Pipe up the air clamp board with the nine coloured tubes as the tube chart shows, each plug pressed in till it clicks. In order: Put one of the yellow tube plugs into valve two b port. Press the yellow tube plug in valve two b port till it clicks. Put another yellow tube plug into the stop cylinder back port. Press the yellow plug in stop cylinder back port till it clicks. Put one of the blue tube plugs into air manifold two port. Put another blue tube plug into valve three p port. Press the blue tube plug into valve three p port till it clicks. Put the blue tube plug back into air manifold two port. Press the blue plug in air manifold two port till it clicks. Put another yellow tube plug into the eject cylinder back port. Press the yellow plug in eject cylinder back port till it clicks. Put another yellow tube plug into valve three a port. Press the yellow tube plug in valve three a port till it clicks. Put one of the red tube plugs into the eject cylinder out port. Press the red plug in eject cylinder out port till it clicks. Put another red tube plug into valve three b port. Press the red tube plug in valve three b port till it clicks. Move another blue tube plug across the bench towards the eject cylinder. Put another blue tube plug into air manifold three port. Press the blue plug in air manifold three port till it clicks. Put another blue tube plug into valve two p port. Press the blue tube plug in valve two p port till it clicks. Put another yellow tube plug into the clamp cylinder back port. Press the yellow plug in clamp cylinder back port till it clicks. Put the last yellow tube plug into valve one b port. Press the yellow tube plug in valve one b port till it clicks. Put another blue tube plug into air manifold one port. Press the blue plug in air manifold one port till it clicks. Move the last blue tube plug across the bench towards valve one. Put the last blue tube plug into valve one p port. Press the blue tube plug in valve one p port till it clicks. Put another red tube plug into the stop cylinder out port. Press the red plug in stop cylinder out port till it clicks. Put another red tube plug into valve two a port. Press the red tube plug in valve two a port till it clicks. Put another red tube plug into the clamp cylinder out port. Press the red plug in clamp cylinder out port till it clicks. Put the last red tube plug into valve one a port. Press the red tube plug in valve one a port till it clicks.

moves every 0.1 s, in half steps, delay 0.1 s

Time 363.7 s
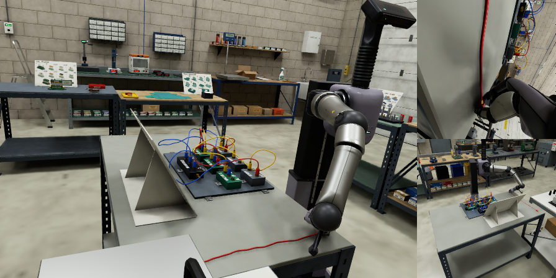C517 R600624443568567530459500591004t513526604i513549605m506537561r491534554e610543456

R501462502m500500497r500500498
R502428504498506505500r500500498
R503394505495518512500m500500497r500500498
R501366511492532520500r500501498
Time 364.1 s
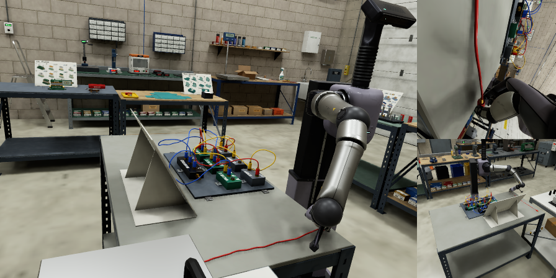C517 R600619443568567530460500592004t513527604i514550605m506537558r491534552e611538456

R500348521492544527500t501506499i501493498m500500498e542352532
R491356548494552535500t501508498i501492497m500500498r500501498
R481378587497558540500t501509498i501490497
R470412622498560544500t501511497i501489497m500501498r500501498
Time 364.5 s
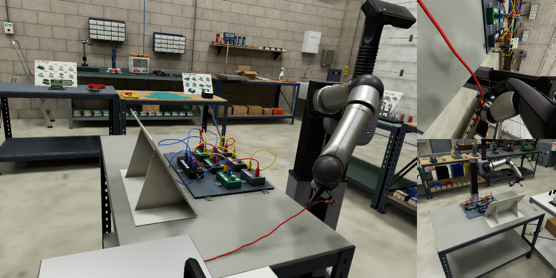C517 R599596445562578511481500598004t513527604i514549605m506537555r491535549e617514460

R462446645502562546500t502513496i502488496
R453472654508562550500t501514495i502487495
R445488652515564553500r500501499
R435496646520562555500m500500499
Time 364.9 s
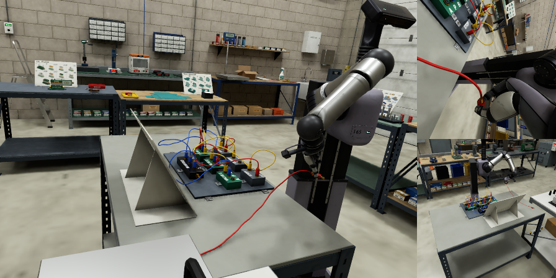C517 R592585466539592492518501598003t513527604i513549605m506538553r491535548e626498470

R423498636526558557500t502513496
R417500633531554554500
R411500631533548550500
R415500634536542547500
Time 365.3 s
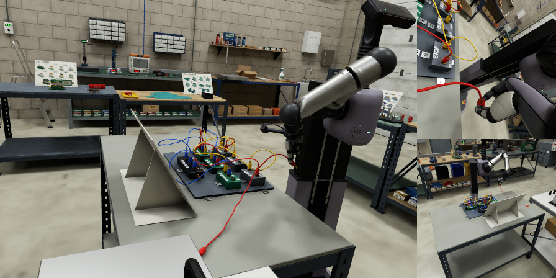C517 R579584489506600496551500586003t513527604i513549605m506538553r491536547e627498470

R419500638536534542500
R428500645537528539500
R432500649535524536500
R439500653535520531500
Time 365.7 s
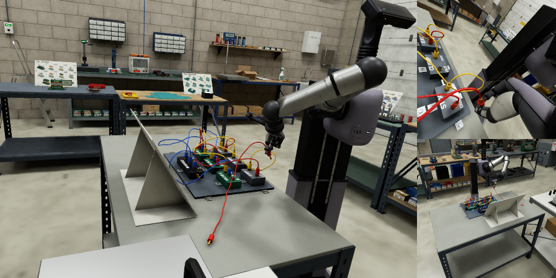C517 R564585513483597516569500572003t513527604i513549605m506538553r491536547e617506464

R441500654534516530500
R442500646535514527500
R440504634536512529500
R446520599535508527500
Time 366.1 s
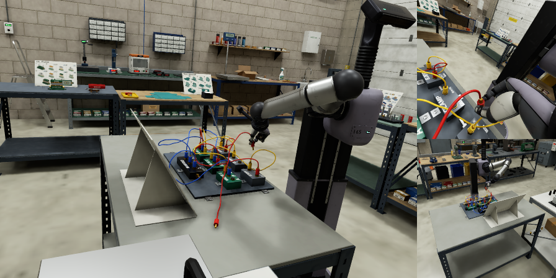C517 R553585538470588536577500564003t513527604i513549605m506538553r491536547e600516461

R466548552530504523500
R485564515522502516500
R497564499
R502548499
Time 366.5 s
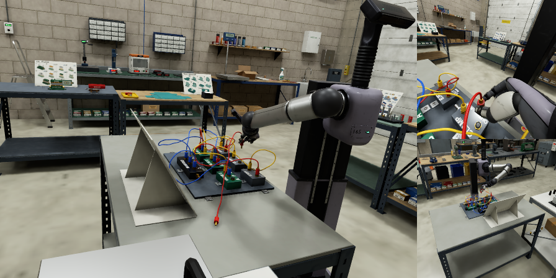C517 R546591550461576552579500561003t513527604i513549605m506538553r491536547e591530460

R501530502t501509497i501491497
R501514502t501506498i501495498
Rm500500501r500500501
R502500499r500499501
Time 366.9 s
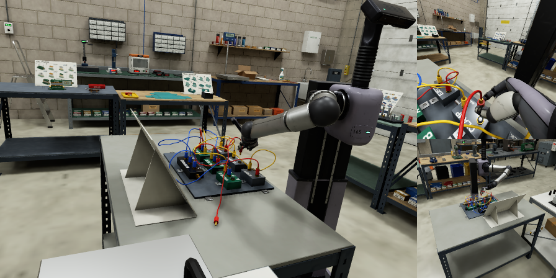C517 R546597550460574554580499560004t513527604i513549605m506538553r491536547e590535460

Rm500500502
hold
hold
R504506500501500502500
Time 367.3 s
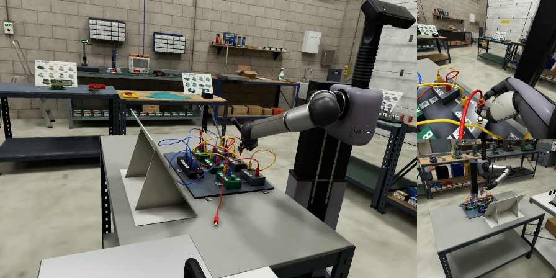C517 R546598550460574553580500561004t513527604i513550605m506538554r491535548e590535460

R505516502500500504500
R505526502
R505530502500500504500
R504528500
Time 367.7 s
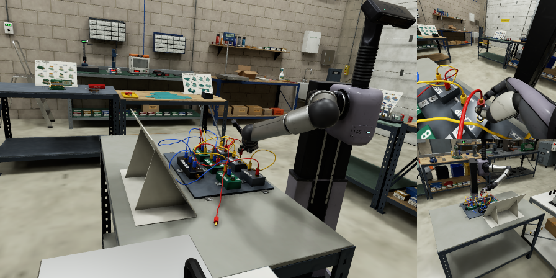C517 R546601550458573554580501561004t513527604i513550605m506538554r491535548e589536460

R503524501
R502518499
R500514500
R502510499496500497500
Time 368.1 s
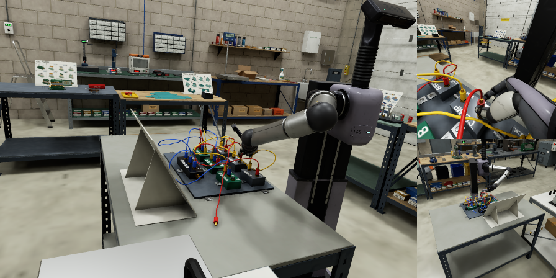C517 R547605550458573554580501561004t513527604i513550605m506538554r491535548e589539460

R501504502492500493500
R499500503478500484500i501493498r500500501
R496498505465500473500t500508498i501492498r500501500
R497498506455498467500t500509497i501490497m500500499
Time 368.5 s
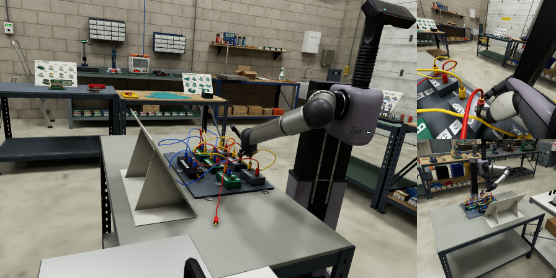C517 R547606550462579549580501560004t514527604i514550605m506538554r491535548e586537462

R498498508451498463500t501510497i502489496r500501499
R498500510451498463500t501512497i502488496
R498500508452498465500t501513496i502486495m500500499r500500499
R500502504466500475500
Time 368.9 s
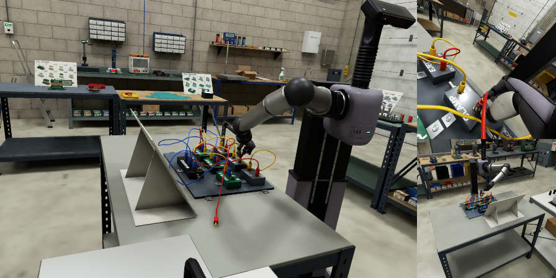C517 R546605551480595525580501561003t514528604i514549605m506538554r491536548e573524471

R501502502481500485500i502487495
hold
Rt500513496i503486495
hold
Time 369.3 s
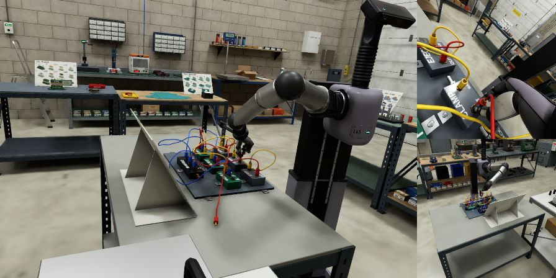C517 R546606551488598514580501560003t515528604i514549605m506538553r491536547e567520477

hold
hold
hold
hold
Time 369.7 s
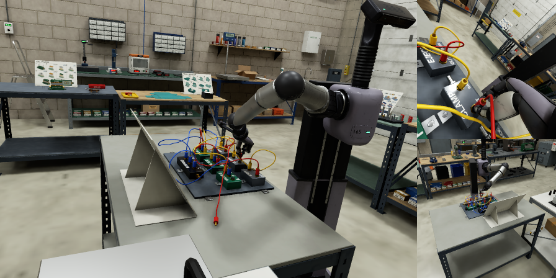C517 R546606551488598513580501561003t514527604i516549605m506538553r491536547e566520478

R504502495t501516494i501483493
R504504495t501523491i502477489
R504508495t502524490i501476488
R504514495
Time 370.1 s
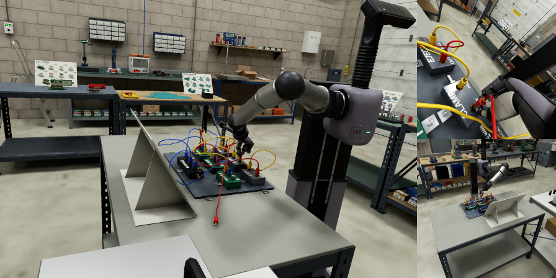C517 R546606551488598513580501561002t511528604i517548605m506538553r491536547e567520477

R503518496t505524490
R503518496
R503514496
hold
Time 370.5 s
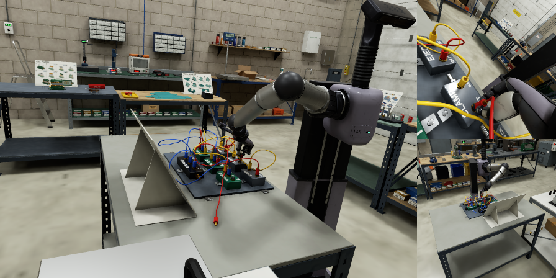C517 R546607551488598514580501561002t511528604i515548605m506538553r491536547e566520478

hold
hold
R502504499t504522491i502479489
R501500502t503511496i501490495m499499504r500499503
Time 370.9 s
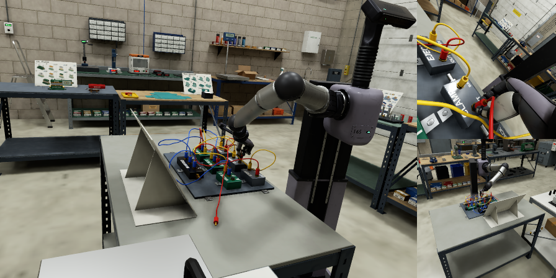C517 R546607551488598514580501561002t511528604i515548605m506538553r491536547e566521478

R501498502t502498500i498504500m499498507r500498506
R501496502t502494501i499509501m500500506r500499505
R503490501t502493501i498510501m500500505r500499505
R503482501502500499500t502494501i498508500m500500502r500499504
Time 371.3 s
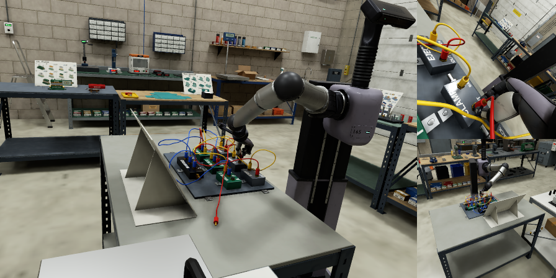C517 R546607551489598513580501561008t512525604i514553605m505537559r491535552e566520478

R502476499t500497500i498503500m500500503
R501476497t500500499i499500500
R501480497t500501500
hold
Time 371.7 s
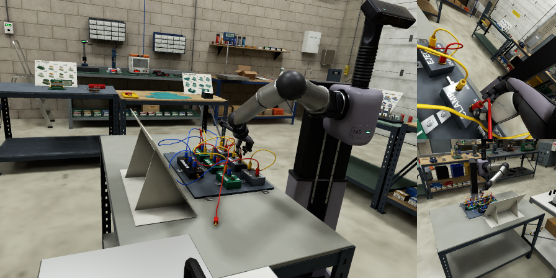C517 R546604550489598514580500561014t513521604i512558606m505537562r491534556e567519477

R502492499
R502496499
hold
hold
hold
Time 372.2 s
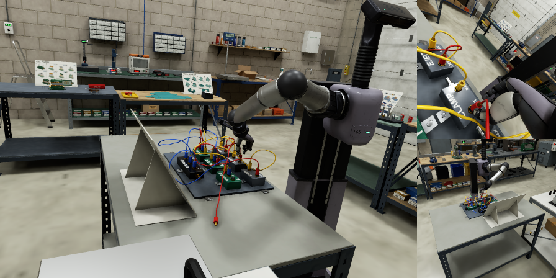C517 R546602550489598514580500561013t513522605i512558606m506537562r491534556e568519476

hold
R502500499
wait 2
R502498499499500498500t500505500i501493500
hold
R500498500t500505500i501493500
Rt499506500i500494500
R500498500499500498500t500502499i500496499
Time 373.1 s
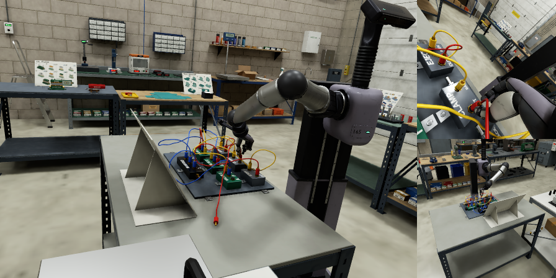C517 R546602550490599514580500561006t513526605i513552606m505537562r491534556e568519476

R503500501t501510497i502489496m500500499r500500499
R503506501t500502500i500499500m499500500r501500500
R502512499
R502522499t500504499i500495499
